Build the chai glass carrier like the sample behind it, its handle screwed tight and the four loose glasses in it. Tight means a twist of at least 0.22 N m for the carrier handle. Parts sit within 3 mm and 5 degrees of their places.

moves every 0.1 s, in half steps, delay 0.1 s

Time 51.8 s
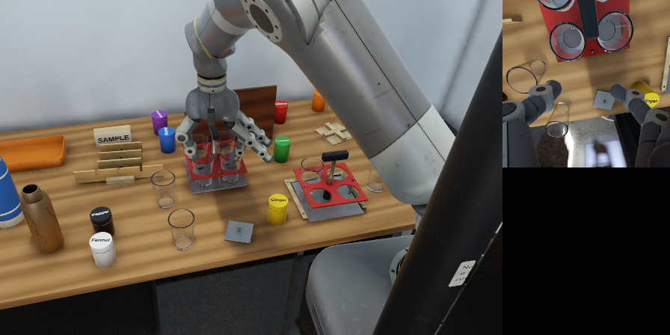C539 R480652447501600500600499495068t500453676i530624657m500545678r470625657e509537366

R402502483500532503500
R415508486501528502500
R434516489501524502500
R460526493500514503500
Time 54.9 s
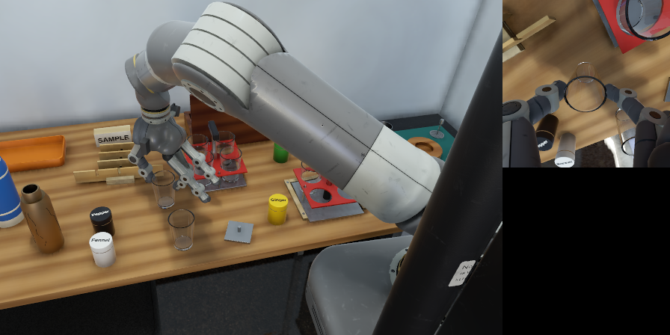C539 R456669443500600500594500467048t500462675i530620661m500533677r470619662e496554365

R507460500t500514497i500492506m500480495r500492506
R527440493t500512498i500492505m500483496r500492505
R549428489t500511498i500492505m500484496r500492505
R566426485500498500500t500510498i500492505m500486496r500493504
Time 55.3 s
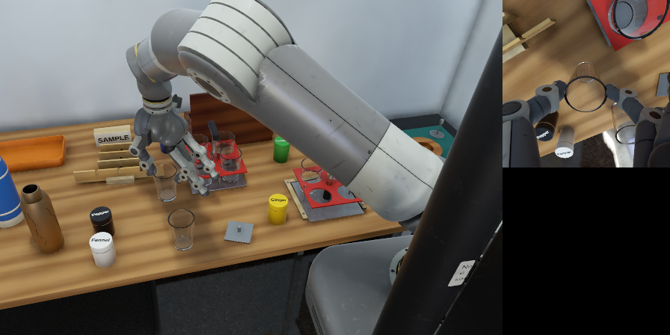C539 R458661443500600501594500467048t500462675i530610668m500534678r470610669e499549363

R579434486502496499500t500509498i500492505m500487497r500492504e550440470
R589450486502494499500t500508498i500492504m500488497
R595464487502494499500r500494503
R603478491500496497500t500508499i500496502r500494503
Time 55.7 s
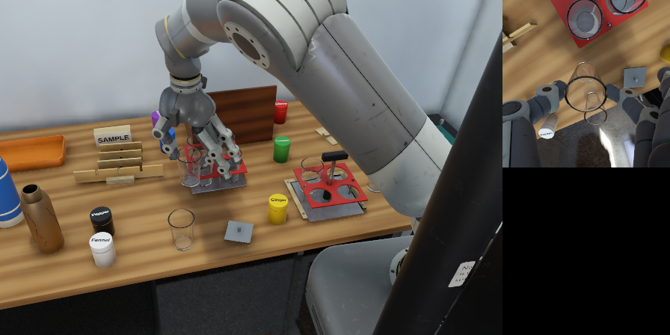C539 R475647440499600502595502470049t500462676i530600674m500534678r470600674e511535357

R604492492500496497500i500496501
R605502494502494499500
R605506497502494499500
R605508497500494497500
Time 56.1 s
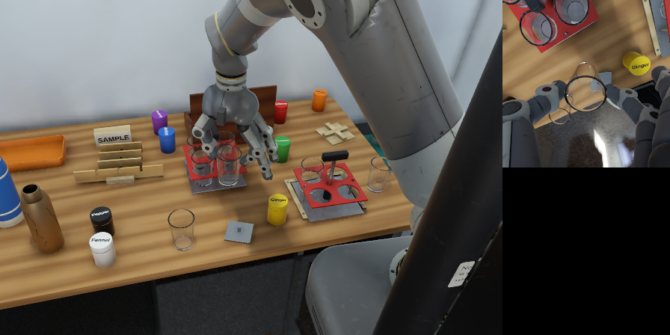C539 R497645438499600503596502473049t500462676i530594676m500534678r470595676e524524355

R604508500500496497500m500489497
R604506500502496499500m500490498
R606504501502496499500t500507498
R604504502502496499500
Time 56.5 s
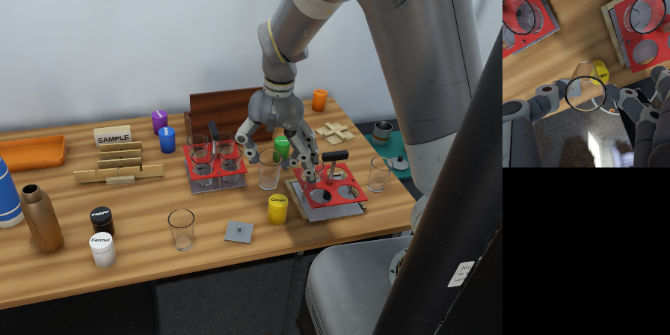C539 R520647438499600504597502477049t500462676i530594676m500535678r470595677e535518357

R601506505502496499500m500490498
R592510504t500507499
R578516502t500508498m500488497
R552522503500500497500m500487497
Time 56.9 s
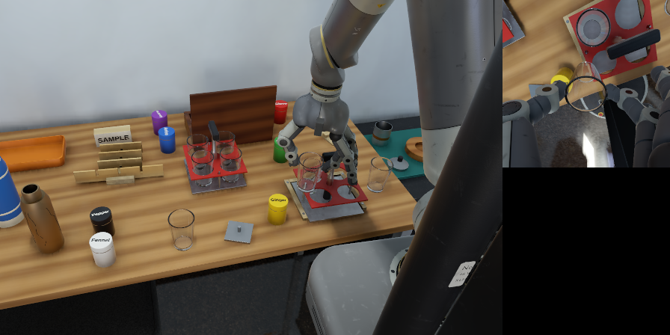C539 R542648439499600505598502480049t500462676i530594676m500535678r470595677e546514361

R527524503
R510516500
hold
hold
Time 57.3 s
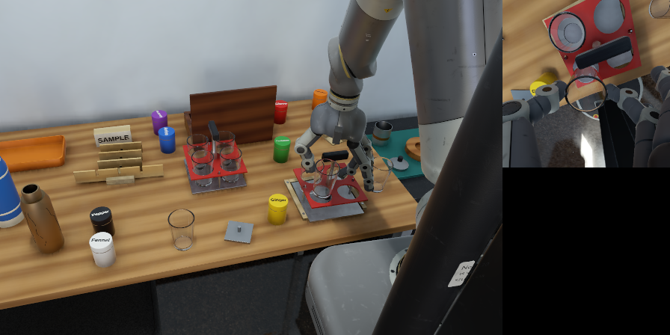C539 R550653439500600505598501480049t500462675i530594676m500535678r470595677e546515364

hold
hold
hold
R500506500499500498500
R500514503
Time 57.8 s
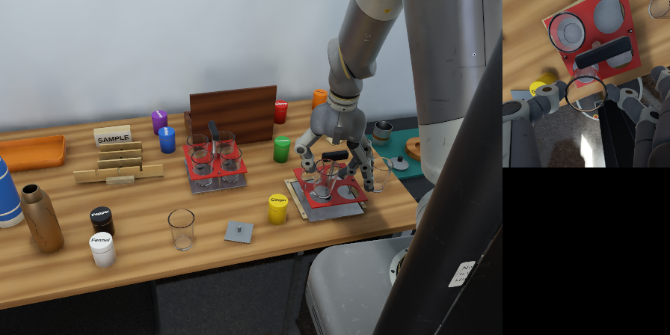C539 R550653439500600505598501480049t500462675i530594676m500535678r470595677e545515364

R500518503500500497500t500508499m500486497
R500520500
R500522500497500500500
R501524504496500501500m500487497
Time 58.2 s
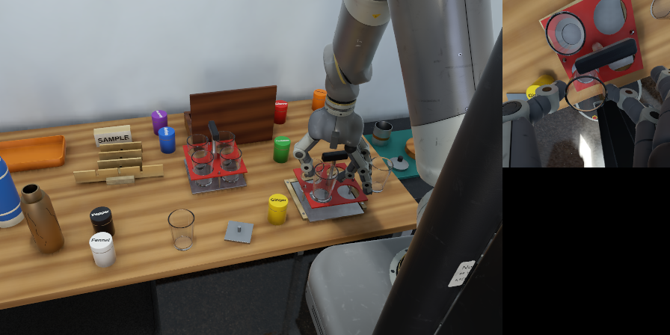C539 R550656439502600505598500480049t500462676i530594676m500534678r470595677e542517367

R499528508496500501500m500489497
R500530507493500500500t500507499m500490498
R501526504
R501522502m500490498
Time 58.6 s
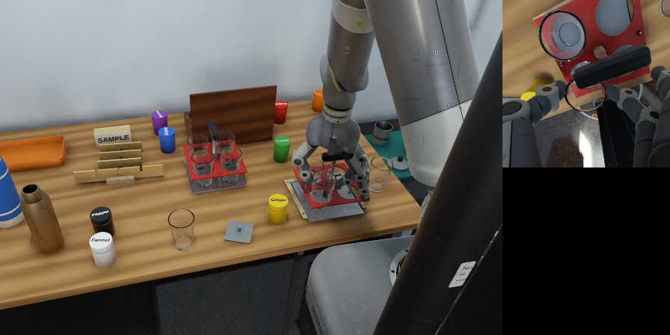C539 R550663440501600501598499480049t500462676i530594676m500535678r470595677e537521374

R502516499t500506499m500491498
R500510500i500501500r500501499
R498506501i500502500
Ri500502499m500492498r500502499
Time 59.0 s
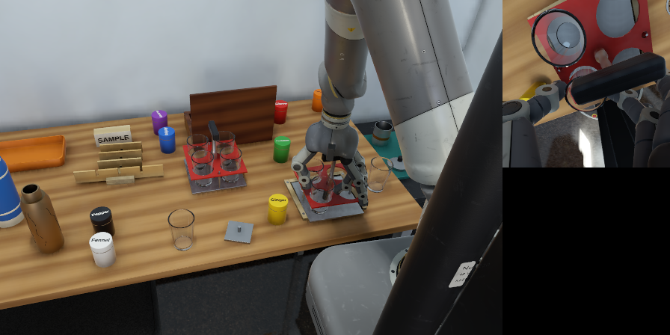C539 R550667441501600500598499480050t500462676i530594676m500535678r470594677e535523377

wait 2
Rt500503499i500501500m500495499
Rt500499500i500500501m500499500r500499500
Rt500498500m500501500
Rt500497500m500503500
Rt500496500i500499500m500504500
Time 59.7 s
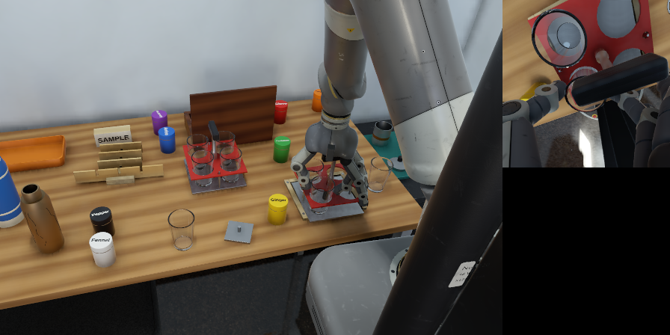C539 R550667441501600500598499480053t500460676i530596676m500536678r470595676e535523377

Rt500492500i500508496m500508500r500508496
Ri500517490r500518490
Rt500495500i500519489r500520488
Rt500498500i500516489r500518488
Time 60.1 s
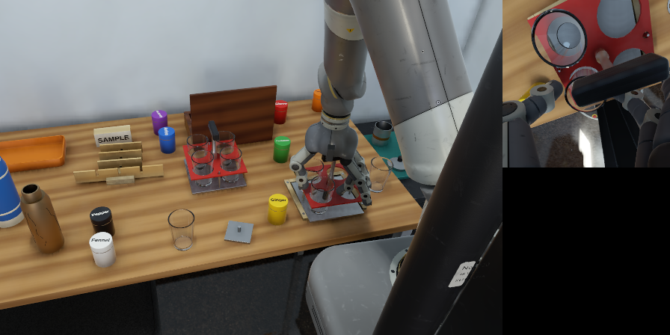C539 R550667441501600500598499480066t500454676i530607670m500543678r470607670e535523378

Ri500513490r500511492
R502488499i500509493r500508494
R502468499i500506495r500505496
R495456496
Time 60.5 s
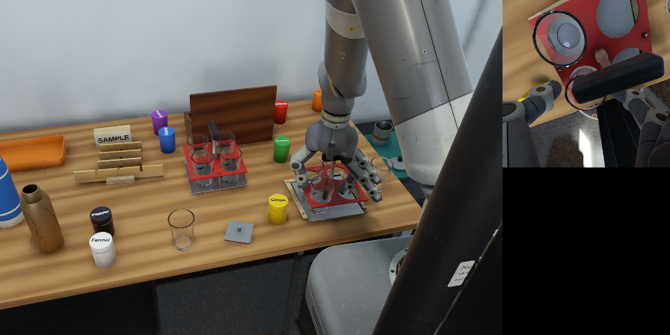C539 R550665441501600500598499480068t500453676i530623658m500544678r470622659e535523377

R485456494
R465464486r500501499
R440474477
R420484470500498500500e487496455
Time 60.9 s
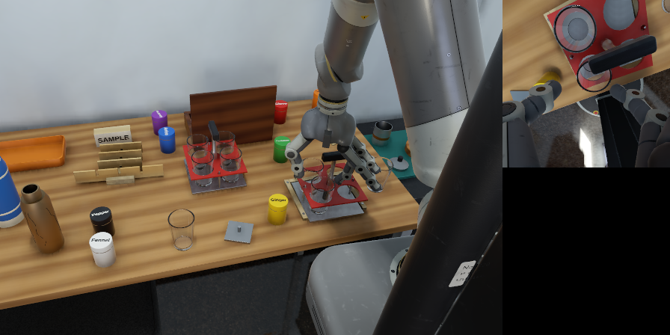C539 R545656438501600500598499480068t500453676i530624657m500544678r470624657e539518369

R411490467e479500458
R408494464
R408496464
R407496465500498503500
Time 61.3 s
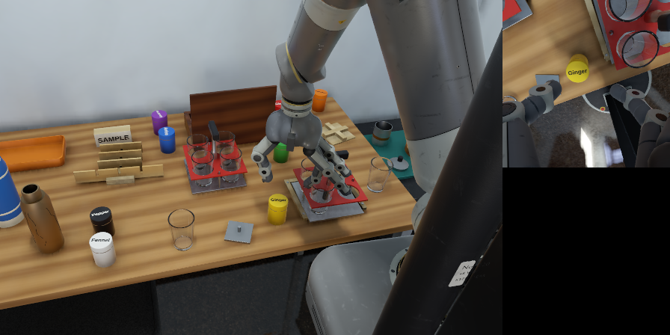C539 R525654431502600501598499481068t500453676i530624657m500544678r470625657e535518359

R407496465
R407496465
R408498464500498500500
R407498465
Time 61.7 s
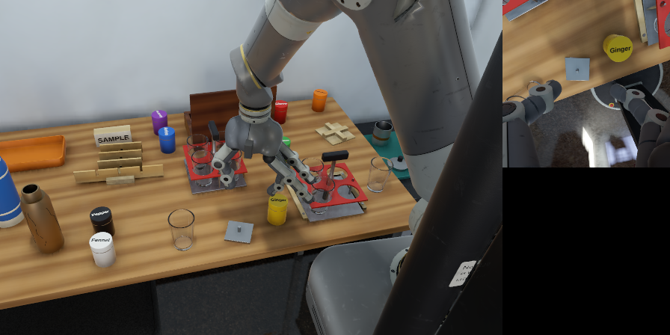C539 R504653423501600501598499482068t500453676i530624657m500544678r470625657e530520352

R408498466500498503500
R409498468
R409498471
R417502475498498501500
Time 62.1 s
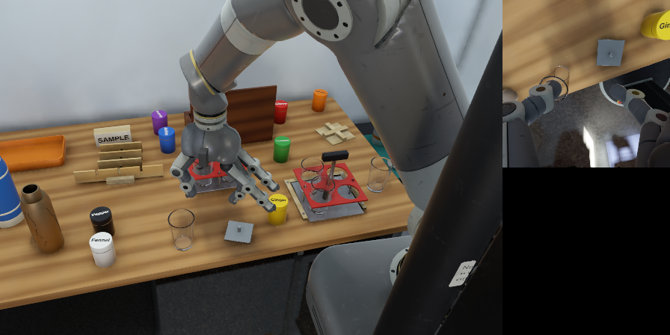C539 R484653416501600501599499483068t500453676i530624657m500544678r470625657e523524346

R432510479
R455520486
R477528492
R493524498
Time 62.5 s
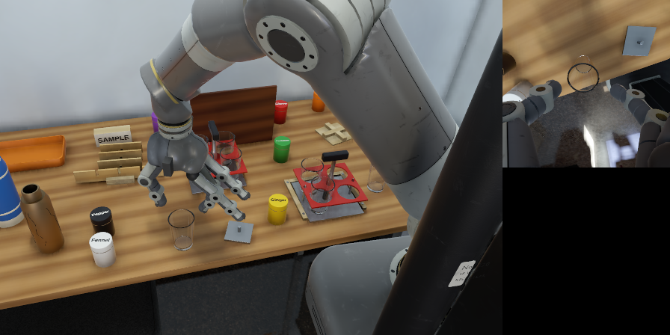C539 R471656411501600500599499484068t500453676i530624657m500544678r470625657e515530344

R500512500501500502500
hold
hold
hold
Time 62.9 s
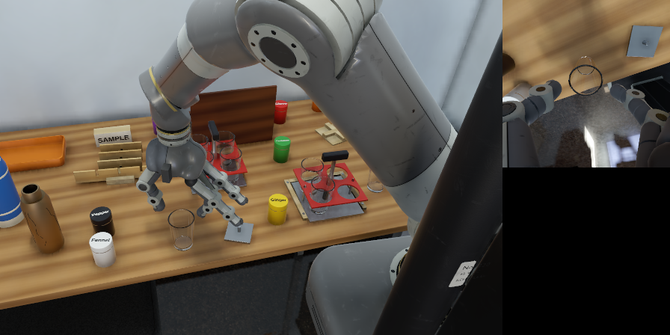C539 R470658411500600501599500484068t500453676i530624657m500544678r470625657e513531344

R501524502
R501546502
R501550502
R500538500
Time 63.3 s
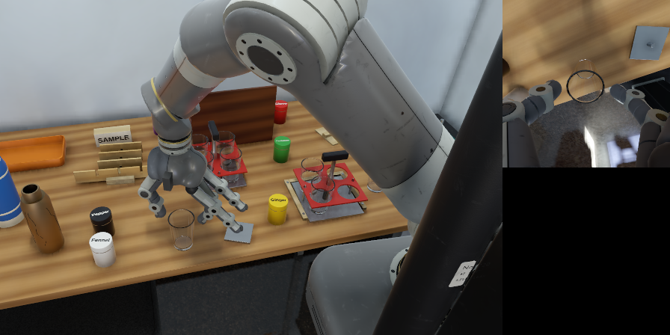C539 R470665411500600500599500484068t500453676i530624657m500544678r470625657e511533345

R502520499
hold
R500500500
hold
Rt500504500m500496500
Rt500510500m500495500
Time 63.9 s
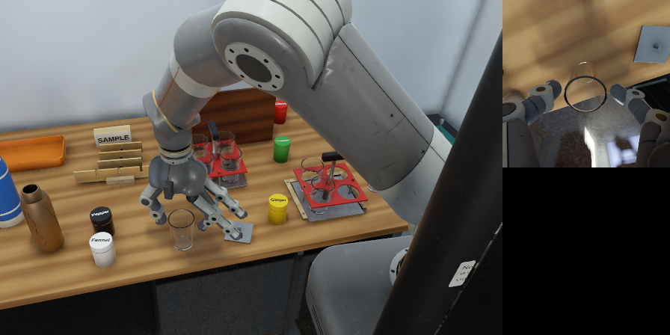C539 R470669411500600500599500484068t500453676i530624657m500544678r470625657e508536346

Rt500505500m500495500
Rt500505500m500495500
Rt500504500m500495500
Rt500501500m500499500
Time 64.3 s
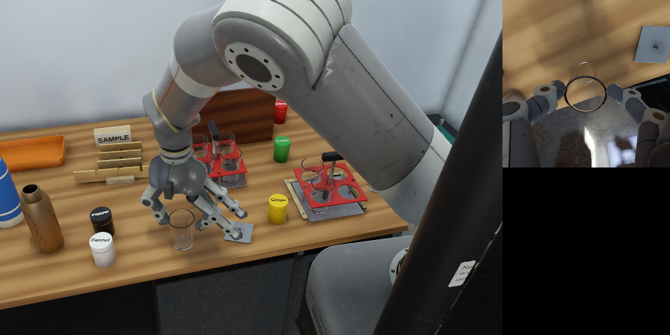C539 R470669411500600501599500484056t500460676i530624657m500539678r470625657e508536346

Rt500508499i500498502m500489498r500497502
Rt500516496i500494505m500476493r500493506
Rt500519495i500493506m500472492r500493506
Rt500515496i500492506m500479494r500492506
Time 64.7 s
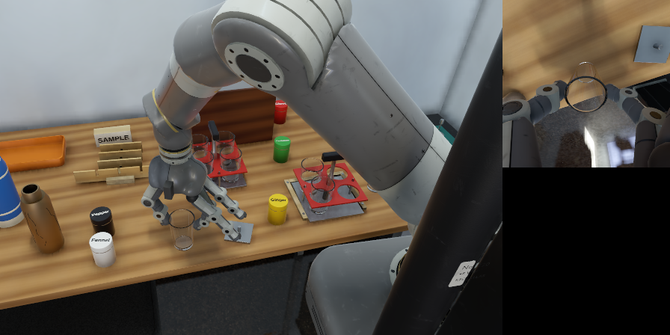C539 R470669411500600501599500484047t500463676i530621660m500534677r470620660e508536346

R500496500t500513497i500492506m500483496r500492506
R501482502t500510498i500492506m500487497r500492506
R504462502500498500500t500508499i500492505m500490498r500492505
R517442502500488500500t500506499i500492505m500492498r500492505
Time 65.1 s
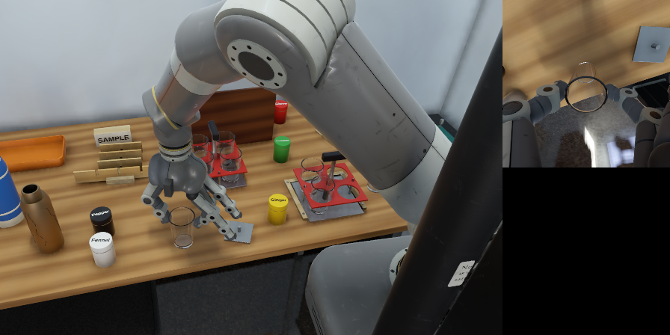C539 R470666412500600501599500484048t500463675i530612667m500534678r470611668e509535346

R533430508500478500500t500505499i500492505m500493498r500492505e553456498
R560430520500466500500i500493504m500494499r500493504e569448509
R583436525500456500500t500504499i500497502r500496502e584442520
R597446530500452500500t500505499i500499500m500492499
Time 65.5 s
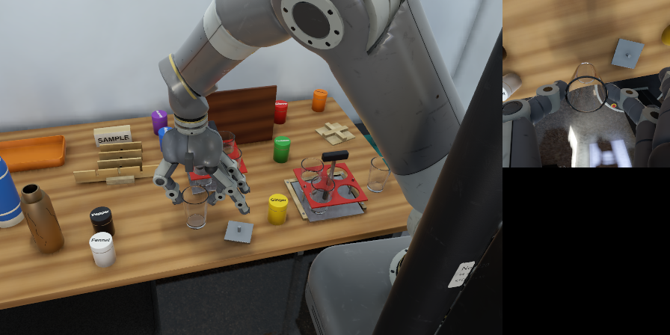C539 R480652414500600501600500505049t500463676i530602673m500535678r470602673e521526346

R605454531502452499500i500499500m500491498r500499500
R608464534502452499500
R611470535502452499500i500498501m500492498
R611474535502452499500i500499500m500493498r500501500
